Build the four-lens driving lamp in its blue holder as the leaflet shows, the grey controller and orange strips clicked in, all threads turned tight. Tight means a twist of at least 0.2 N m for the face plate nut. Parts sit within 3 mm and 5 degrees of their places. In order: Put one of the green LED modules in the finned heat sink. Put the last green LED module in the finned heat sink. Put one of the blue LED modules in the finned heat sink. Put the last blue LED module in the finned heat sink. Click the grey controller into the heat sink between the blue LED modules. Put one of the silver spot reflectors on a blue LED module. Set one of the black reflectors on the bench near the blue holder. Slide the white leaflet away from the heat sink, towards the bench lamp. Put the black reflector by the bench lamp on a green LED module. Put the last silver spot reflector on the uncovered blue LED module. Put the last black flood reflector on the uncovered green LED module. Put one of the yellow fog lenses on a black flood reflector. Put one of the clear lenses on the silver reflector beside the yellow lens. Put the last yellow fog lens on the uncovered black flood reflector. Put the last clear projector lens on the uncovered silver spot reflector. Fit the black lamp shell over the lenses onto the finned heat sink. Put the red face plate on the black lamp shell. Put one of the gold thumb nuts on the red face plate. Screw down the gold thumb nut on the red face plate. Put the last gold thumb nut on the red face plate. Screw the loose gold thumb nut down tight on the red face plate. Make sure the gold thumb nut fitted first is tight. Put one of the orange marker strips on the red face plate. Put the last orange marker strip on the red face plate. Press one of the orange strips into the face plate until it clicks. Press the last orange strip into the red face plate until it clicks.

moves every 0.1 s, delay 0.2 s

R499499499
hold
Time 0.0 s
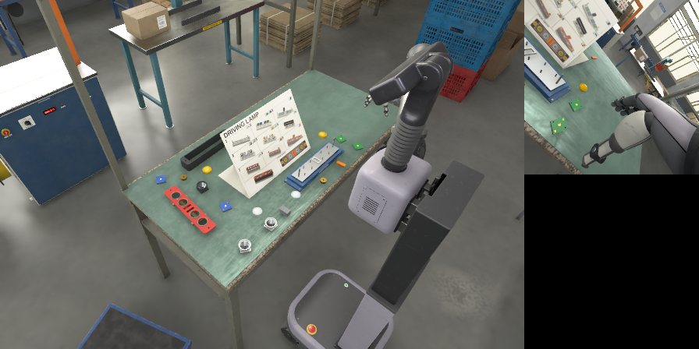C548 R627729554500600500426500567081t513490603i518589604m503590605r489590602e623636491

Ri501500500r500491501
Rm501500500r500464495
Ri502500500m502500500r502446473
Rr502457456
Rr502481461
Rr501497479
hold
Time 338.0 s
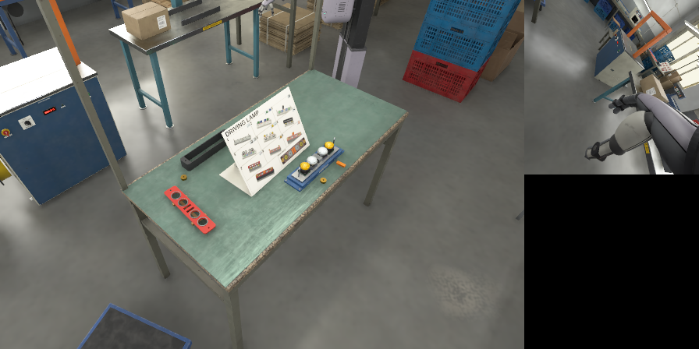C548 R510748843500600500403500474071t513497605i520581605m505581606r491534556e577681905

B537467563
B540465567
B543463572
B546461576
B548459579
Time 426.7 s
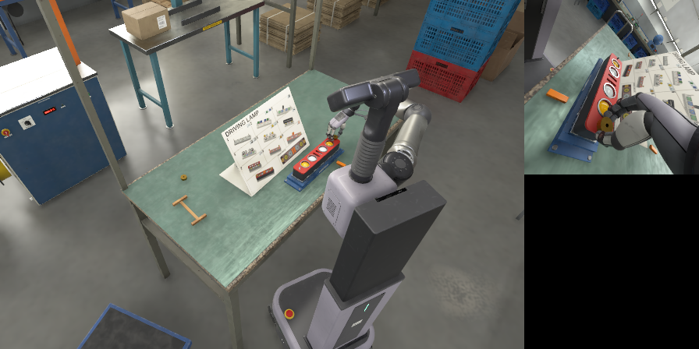C548 R586759543500600500417500445024t513521605i520557606m506558605r492534555e641695498

Rt499508498i500497499m500498499
Rt500516497i499495498m500497498r500500498
Rt500521495i499493497m499495497
Rt500518495i499492497m499493497r500500498
R499499499500506499500i499491497m500492497r500500498
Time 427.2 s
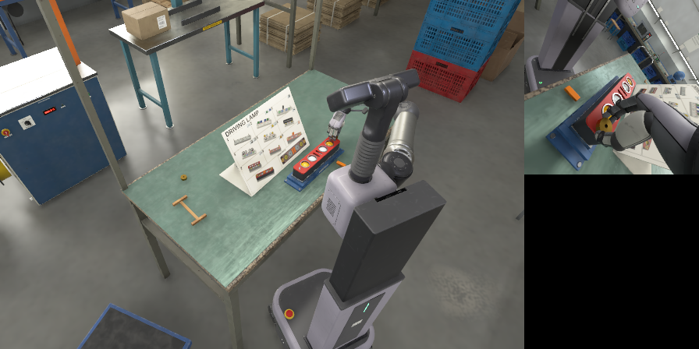C548 R586759543499600500437500422021t514521605i520554606m506555606r492534555e634695502

R499499499500517499500r500500498e515502493
R499499499501533500500r500500498
R499499500501548500500
R499499500501557500500t502517495r500500498
R499500500500562500500
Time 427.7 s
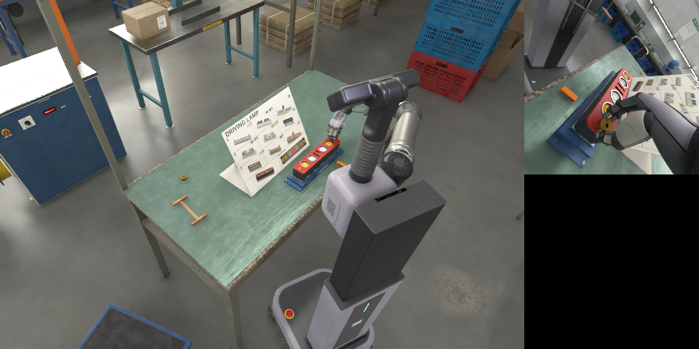C548 R586759543501600500425501434019t513522605i521553605m506555605r492534551e638696500

R499500500500561501500
R500500501500557501500r500501498e531503473
R500499501501551501500
R500499501501546501500
R500499501501542501500
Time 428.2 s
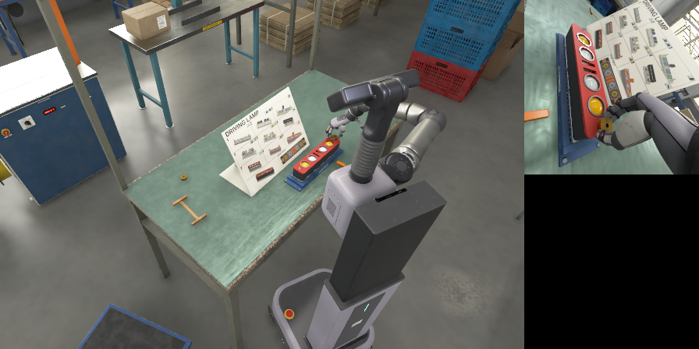C548 R585759543501600500401501515019t513523604i521553605m506556605r492534549e655695488

R500499501501540501500t503517495m499491496r500501499
R500500500500540500500
R500500500500542500500
R500499501500546500500e492494508
R501499501501551500500
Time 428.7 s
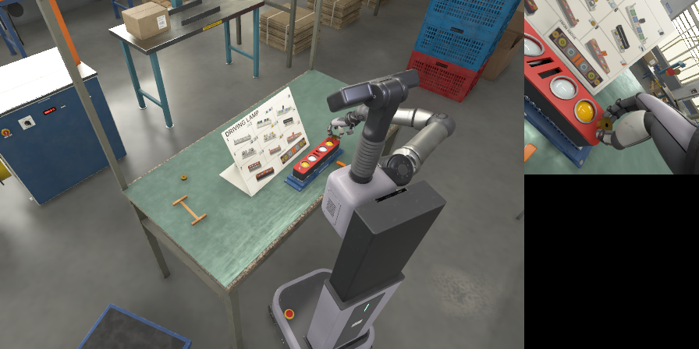C548 R585759543500600500430500571019t514523605i521554605m505555605r492536547e659694484

R501499501501556500500
R501499501501560500500
R501499500501563500500t499516495m500492497
R501499500501564500500
R501499500501559500500t499509498i499495499m500496499e453491525
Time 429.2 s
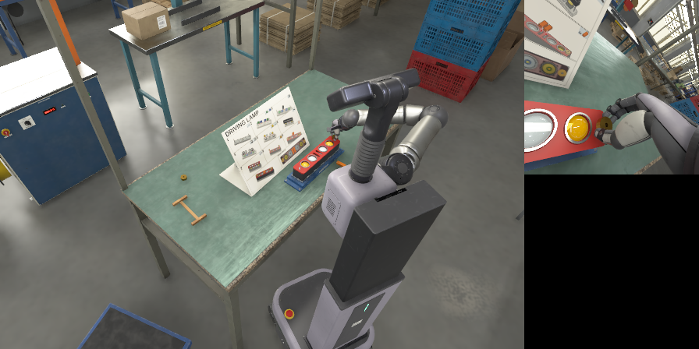C548 R585759544500600500498500600019t516523605i521554605m505555605r492536547e651689490

R501499499501550500500t500501500i500501500m499500500
Rt501499500i500502500m500502500
R500499499500503500500t501499500i500504500m500503500
R500499499499475500500t501498500i500504500m500504500
R499499499499455499500t500496499i500508500m500506500r500499502e536506483
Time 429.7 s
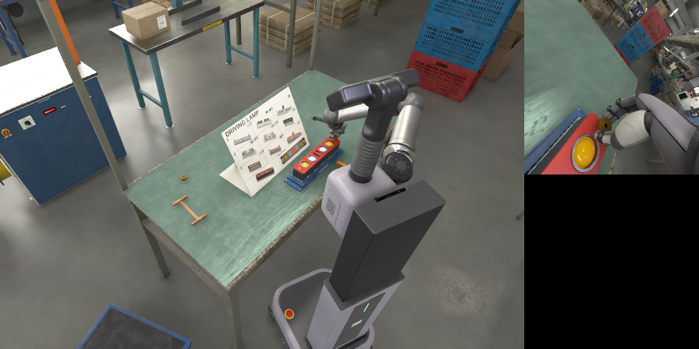C548 R586759544500600501570500571023t515520605i521554605m505555605r492536547e634685500

R499500499500443500500t498496499i500506500r500499504
R499500498500438500500t497497499i499504500r500499504
R498499498500438500500t498500500r500499505
R498499498500439500500m500501500r500499504
R498499499501443500500r500499504
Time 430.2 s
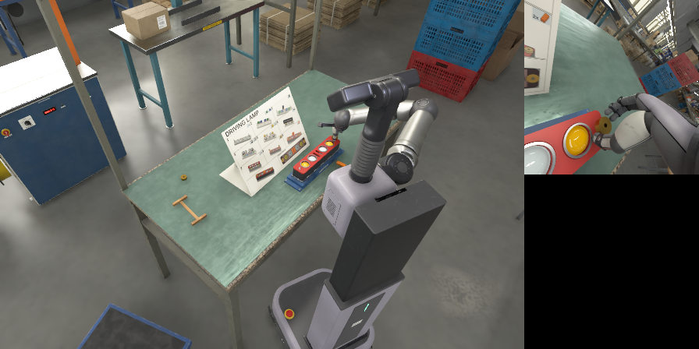C548 R586759544500600499518501598034t514515604i521563605m505562605r492535550e647688493

R499499499501448501500
R499499499501454501500t499500500
R499498500500459501500e505507496
R499499500500461500500
R499499500500461500500
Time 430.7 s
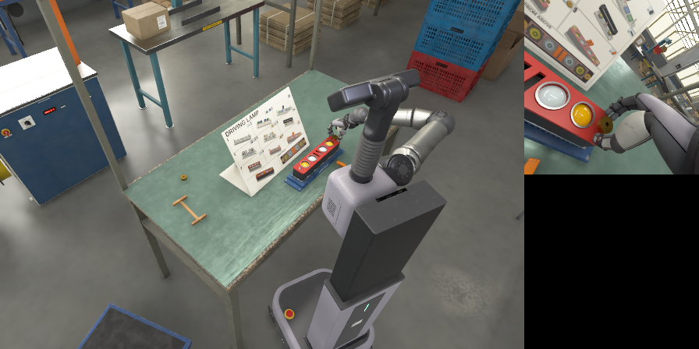C548 R586759543500600500439500579034t513516604i520563605m505563605r492534555e659693484

R499499499501459500500
R499499499500455500500
R499499498500450500500
R499499498500444500500
R498499499500440501500t500505500i500495500m500495500
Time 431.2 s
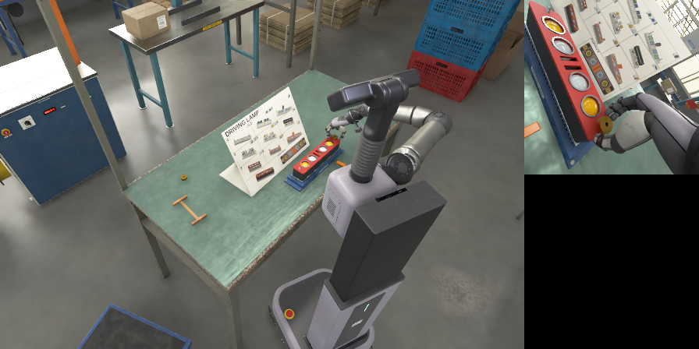C548 R586759543501600500405501532034t513516604i520563605m505563605r492534556e657694486

R498499499500437501500
R498499499500441501500i500495500e457505528
R499498498500450501500t500504500i500495500m500495500
R500499498499465500500t500504500i500495500
R500499498500481500500t500499500i500494500m500495500
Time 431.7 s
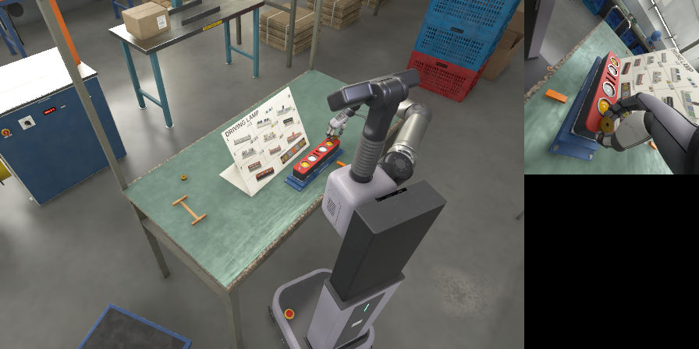C548 R586759543500600501415501448025t513520604i520558605m505558605r492534556e642694498

Ri500494500m500501500
R500499499t499507499i500497499m500498499
Rt500514497i499496498m500496498r500500498
Rm500495498
Rr500500497
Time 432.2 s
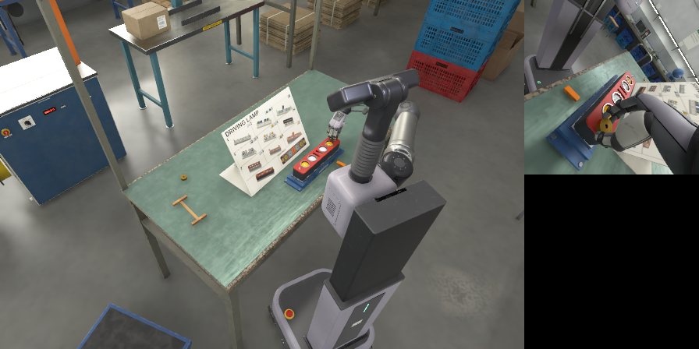C548 R586759543500600500435500424022t513520605i520553606m505556605r492534556e635696502

R499499499500502500500i499494498m500494498
R499499500500512500500r500500498
R499499500500524500500r500500498
R499499500500540499500
R499499500500552500500r500500498
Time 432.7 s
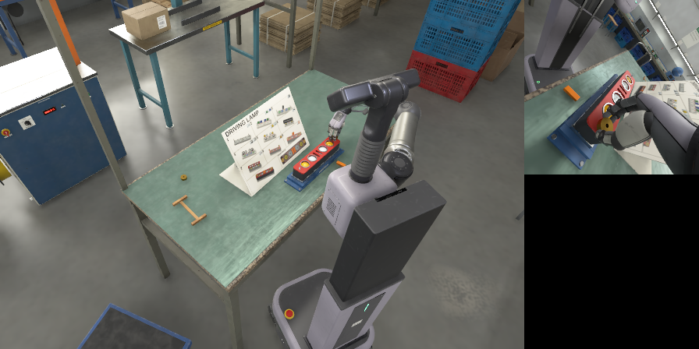C548 R586759543500600500432500426020t513522604i520554605m506555605r492534552e636695501

R499499500501560500500t501513497m499493498r500500498
R499500501501561501500t501514496i499492498m499492497r500500498e541500469
R499500501501558501500t501516496m499491497r500501498
R499500501500554501500i498491498
R499499501500548501500e518499482
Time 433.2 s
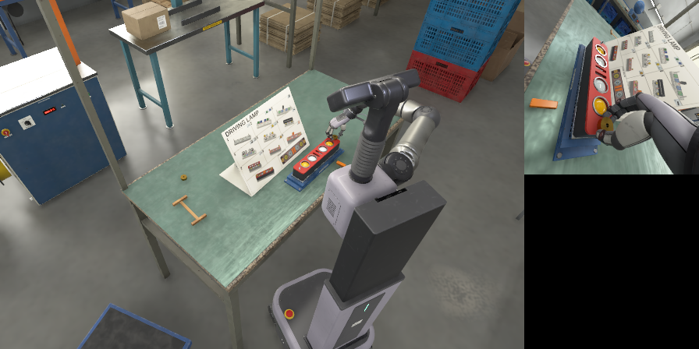C548 R586759543501600500400501491020t513523604i520554605m505556605r492534549e651694492

R500499501501543501500i498491497r500501499
R500500501501540501500
R500500501501539500500
R500500501500540500500e498496501
R501499501500542500500
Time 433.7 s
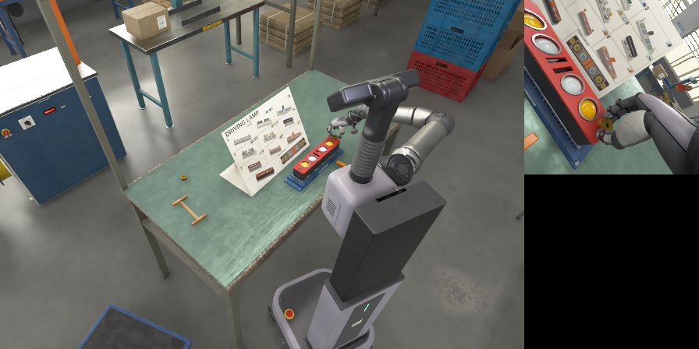C548 R585759543500600500419500558019t513523605i520554605m505556605r492535547e658693484

R501500501500548500500
R501499501501553500500t500514496i498492498r500501500
R501500501501558500500t500515495
R502499501501561500500
R502500500501562500500e455485528
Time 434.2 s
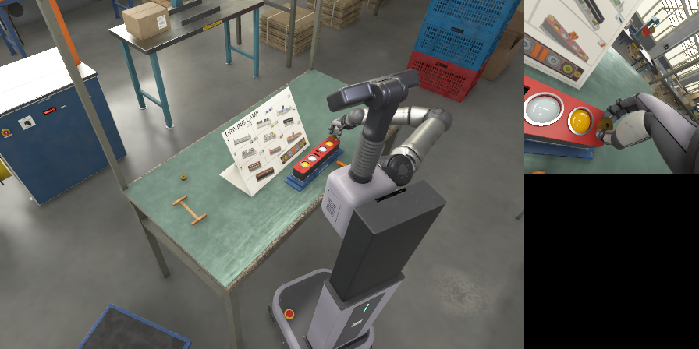C548 R585759543500600499471501596019t514523605i520554605m505556605r492536547e655690487

R502499500501562499500t499512497i499493498m500494498
R502499499500554499500t500505499i500498499m500498499
R501499498500541499500t500501500i500502500m500502500
R501499498500515499500t500499500i500503500m500503500
R500499498500489499500t500498499i500504500m500504500e508502497
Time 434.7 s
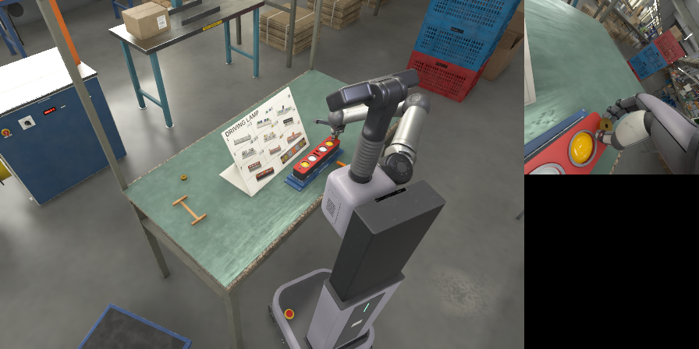C548 R586759544499600501556500583020t514521605i520553605m505554605r492536547e637683498

R500500499499464500500t500497499i500505500m500505500
R500500499499449500500t499495499i500507500m500505500r500498504
R499499499500440500500t499496500r500499504
R498499498500438500500t499499500r500499504e548519471
R498499497500439500500r500499504
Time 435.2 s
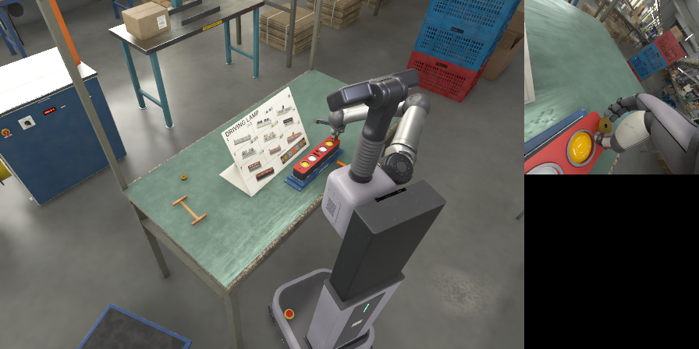C548 R586759544500600500541500591031t514517604i520560605m505561605r492536548e641684496

R498500498500442500500r500499504
R499499499501447500500
R499499499501452500500r500500502
R499499500501457500500
R499499500500460500500
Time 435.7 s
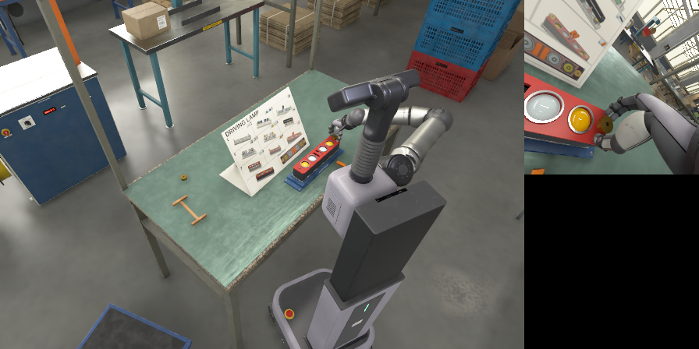C548 R586759543501600499456501590034t513516604i520563605m505562605r492534555e657691485

R499499500500461500500
R499499499500460500500
R499499499500457500500
R499499498500453501500
R499499498500447501500
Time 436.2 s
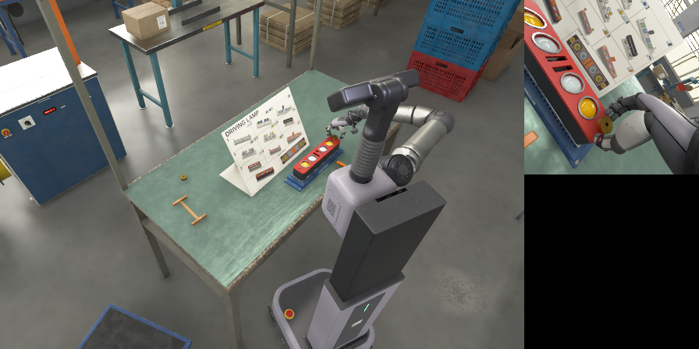C548 R586759544501600500412501548034t513516604i520563605m505562605r492534555e657692485

R499499498500442501500t500504500i500495500m500496500
R498499499500438501500m500495500e461505530
R498499499500438501500t500504500i500494500
R498499499500446501500t500504500i500494500m500495500
R499499498500457500500i500494500m500495500
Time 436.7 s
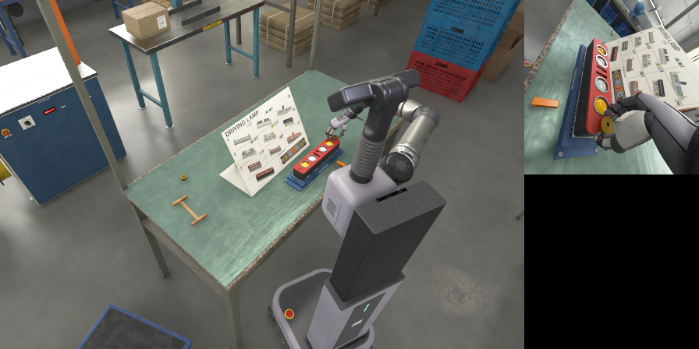C548 R586759543501600500404501472029t513518604i520559605m505559605r492534555e647694494

R500499498500474500500t500503500i500494500m500495500
R500499498500487499500t500502500i499498500m500499500
Rt500508498i499497498m500498498r500500499
R500499499t500514496i499494497m500495497r500500497
Rt501516495i499493497m500493497
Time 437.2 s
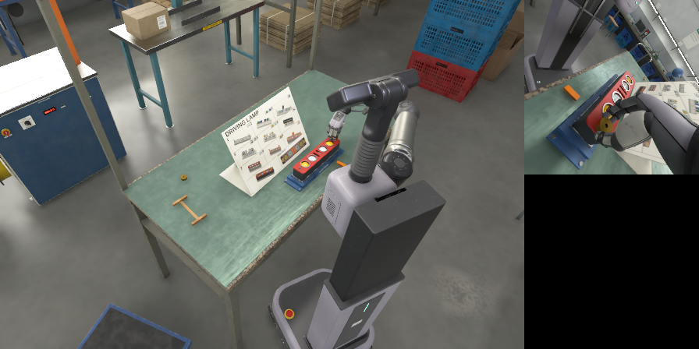C548 R586759543499600500435500424022t513520605i520553606m505554606r492534555e634695502

R500498499500502500500i499492498
R500498499500512500500t500515496r500500498
R500499499500525500500r500500498
R500499499501541500500r500500498
R499499499501553500500
